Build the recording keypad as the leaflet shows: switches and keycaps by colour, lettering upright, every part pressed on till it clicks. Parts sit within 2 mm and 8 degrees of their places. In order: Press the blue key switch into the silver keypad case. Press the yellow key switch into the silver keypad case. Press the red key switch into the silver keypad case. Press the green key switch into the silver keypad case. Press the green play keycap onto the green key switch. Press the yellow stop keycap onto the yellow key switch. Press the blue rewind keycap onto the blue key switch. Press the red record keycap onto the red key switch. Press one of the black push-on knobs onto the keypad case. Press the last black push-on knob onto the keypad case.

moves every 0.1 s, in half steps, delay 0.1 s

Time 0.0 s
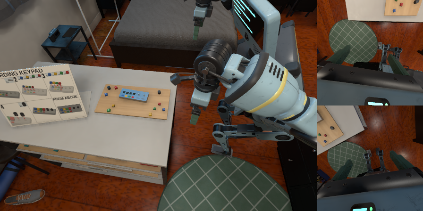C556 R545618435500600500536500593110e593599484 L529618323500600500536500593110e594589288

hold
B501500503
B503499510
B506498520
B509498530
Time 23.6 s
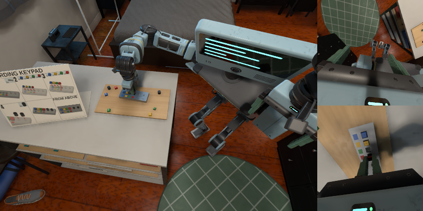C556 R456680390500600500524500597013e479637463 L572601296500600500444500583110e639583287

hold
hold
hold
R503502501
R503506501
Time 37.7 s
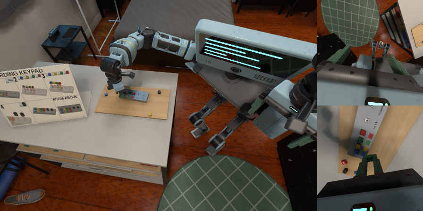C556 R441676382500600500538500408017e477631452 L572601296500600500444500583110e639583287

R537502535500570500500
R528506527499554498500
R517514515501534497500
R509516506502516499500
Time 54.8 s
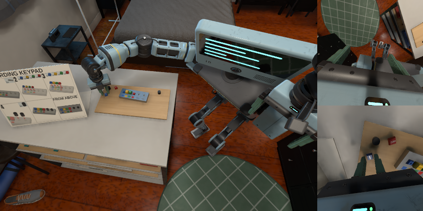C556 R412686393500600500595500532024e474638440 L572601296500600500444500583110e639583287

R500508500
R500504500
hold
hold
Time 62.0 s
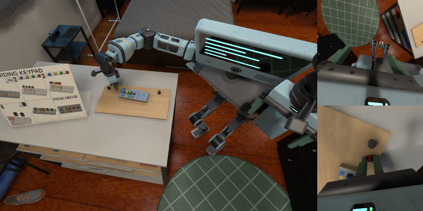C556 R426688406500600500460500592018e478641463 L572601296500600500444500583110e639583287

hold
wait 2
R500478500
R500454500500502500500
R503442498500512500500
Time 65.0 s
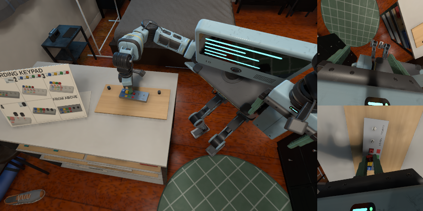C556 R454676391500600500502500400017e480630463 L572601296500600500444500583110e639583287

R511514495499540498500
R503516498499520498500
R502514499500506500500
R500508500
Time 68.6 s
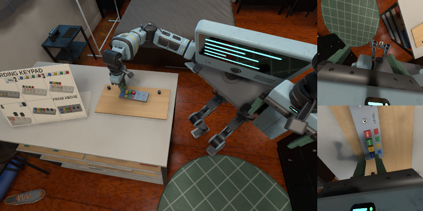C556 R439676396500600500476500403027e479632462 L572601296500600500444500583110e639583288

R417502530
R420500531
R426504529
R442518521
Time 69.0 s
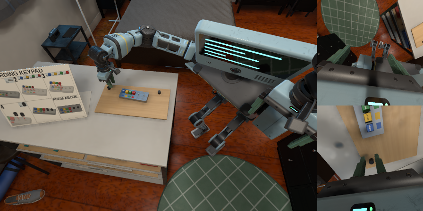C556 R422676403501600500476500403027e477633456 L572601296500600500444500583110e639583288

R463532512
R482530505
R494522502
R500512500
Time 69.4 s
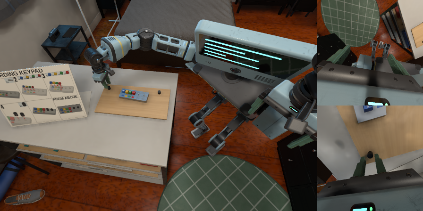C556 R415681405500600500476500403027e476636452 L571601296500600500444500583110e639583288

hold
hold
hold
R500512500500498500500
R499522498
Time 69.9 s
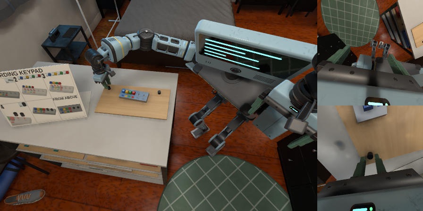C556 R415683406500600500476500403027e476637452 L572601296500600500444500583110e639583288

R499522498
R500516500
hold
R500504500
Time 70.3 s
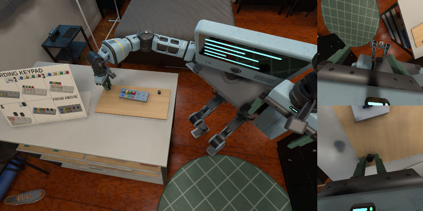C556 R415687405500600500477500403027e476638453 L571601296500600500444500583110e639583288

hold
R500502500500500500473
R500500500
hold
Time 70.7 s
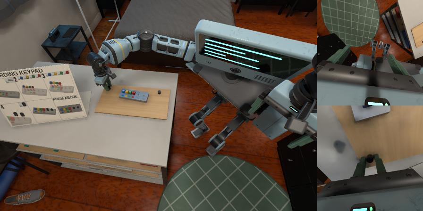C556 R415687405500600500477500403027e475639453 L572601296500600500444500583110e639583288

hold
hold
hold
R500476500
R503454498e503476493
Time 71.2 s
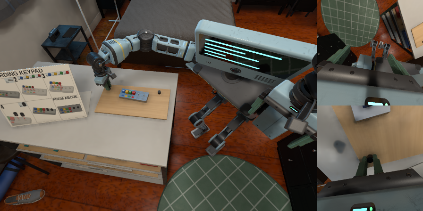C556 R415687405500600500477500403018e475639453 L572601296500600500444500583110e639583288

R516442495e508468502
R531446489
R559466480
R581486471
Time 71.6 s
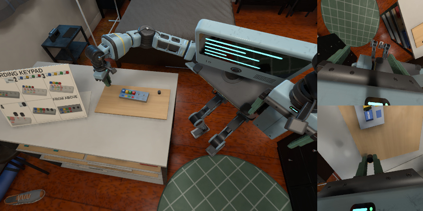C556 R420675404500600500477500403018e477633453 L572601296500600500444500583110e639583287

R593498467
R597500465
R600502466
R600500466
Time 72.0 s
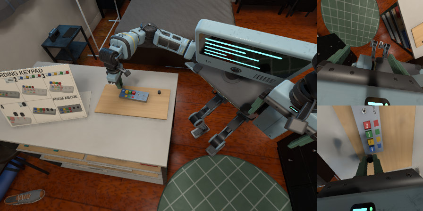C556 R440675397499600500477500403018e479632461 L572601296500600500444500583110e639583287

R595500466e507490510
R589502468
R569506474
R544510483
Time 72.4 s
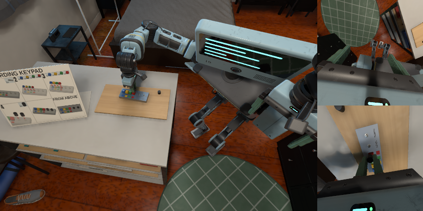C556 R460675390499600500477500403018e480631463 L572601296500600500444500583110e639583287

R522512493
R508512497
R500508500
hold
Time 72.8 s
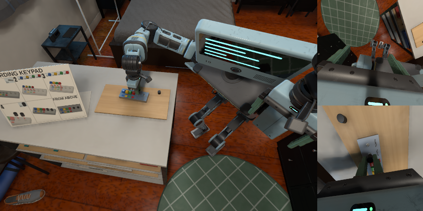C556 R464677388500600500477500403018e480631463 L572601296500600500444500583110e639583287

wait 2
R500502500
R500506500
R498508501
R498510501
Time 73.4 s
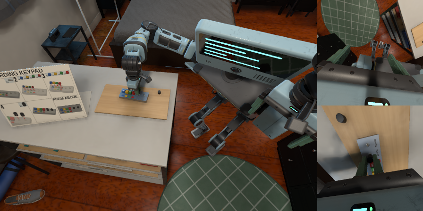C556 R464678388500600500477500403018e480632463 L572601296500600500444500583110e639583287

R500514500
R500516500
R500522500500500500500
R500530500
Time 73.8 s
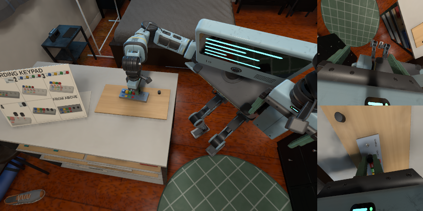C556 R463679388500600500477500403018e480632464 L572601296500600500444500583110e639583287

R500538500
R502544499
R504540499
hold
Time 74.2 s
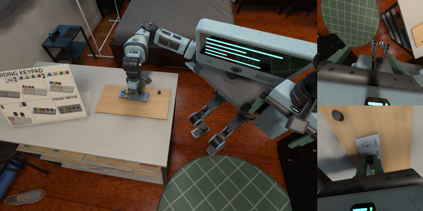C556 R463681389498600499476499403019e480633464 L572601296500600500444500583110e639583287

R503522501
hold
R503520501
R503512501
R503502501501500497510
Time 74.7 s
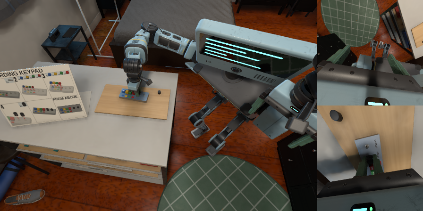C556 R463682388499600499476499403018e480634464 L572601296500600500444500583110e639583287

R503500501501500497508
hold
R500500500
R499496498
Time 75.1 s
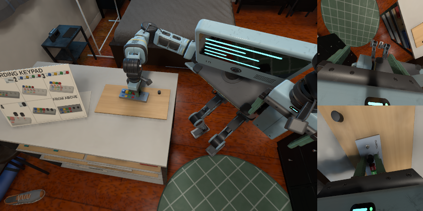C556 R464682388500600500476500403026e480634464 L572601296500600500444500583110e639583287

R500480500
R500464500e504480495
R502472499
R502488499 L500500500
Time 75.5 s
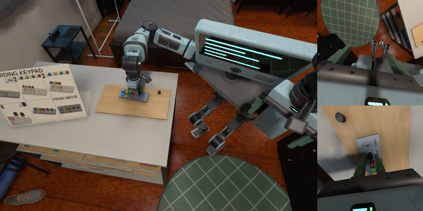C556 R463677388500600500476500403026e480632464 L572601296500600500444500583110e639583287

hold
hold
R500502500500500500474
hold
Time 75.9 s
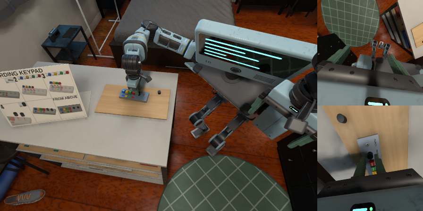C556 R464677388500600500476500403026e480631463 L571601296500600500444500583110e639583288

hold
hold
hold
R500506500
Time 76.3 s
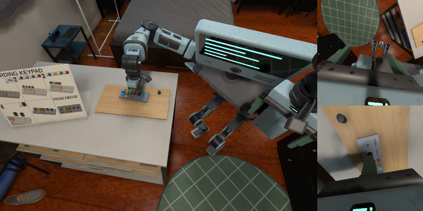C556 R464677388500600500476500403000e480631463 L571601296500600500444500583110e639583288

R500512500
R500514500
R500514500
R500522500
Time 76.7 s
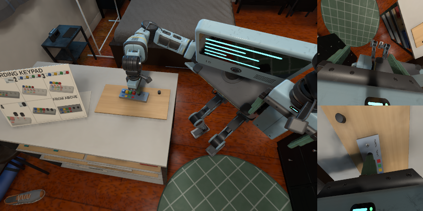C556 R464678388500600500476500403000e480632464 L572601296500600500444500583110e639583288

R500528500
R500528500
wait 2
R500506500
R503486501502500499527
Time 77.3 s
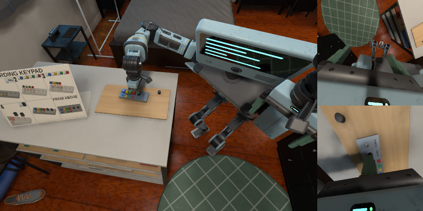C556 R464678388499600499476499403000e480632464 L572601296500600500444500583110e639583287

R517482503
R536486507
R564496513
R588500517e506512524
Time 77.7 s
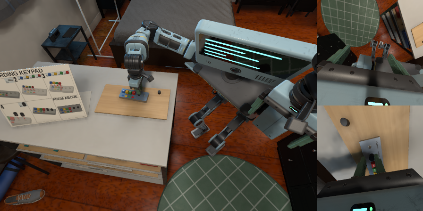C556 R467676389499600500476500403027e481631465 L572601296500600500444500583110e639583288

R599500519e507508522
R596504518e505506516
R574516514e500516507
R549532509501500497500
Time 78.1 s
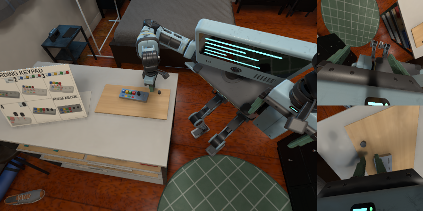C556 R487676393499600500476500403027e482633469 L572601296500600500444500583110e639583287

R524532504
R508522502
R500512500
hold
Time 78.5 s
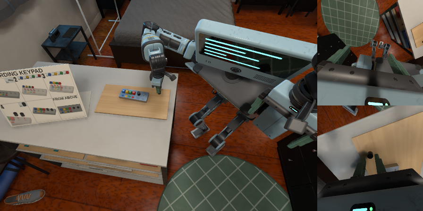C556 R494682394500600500476500403027e482636470 L571601296500600500444500583110e639583287

hold
hold
R502512499
R502522499
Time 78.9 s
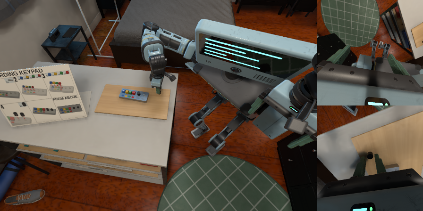C556 R493682394500600500476500403027e482636470 L571601296500600500444500583110e639583287

R500522500
R497516499
R500510500
hold
